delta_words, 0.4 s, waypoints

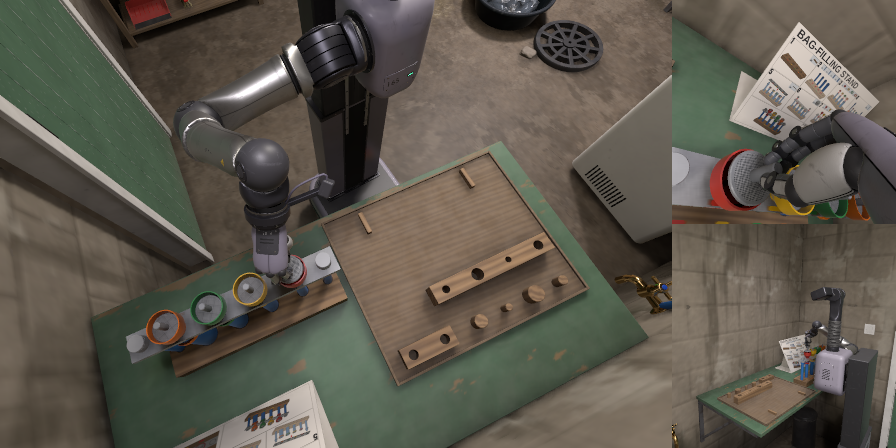R -106 580 149, 1 100 4, -9 4 -100, 4, tips 12 30 105, 20 47 105, 5 47 105, -8 36 47. Base. Camera 869, -3 93 36, 100 3 0

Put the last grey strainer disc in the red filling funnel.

R down 11 tipaway 1 close 4t501507498i499495498m500498499r500499500 B500500500
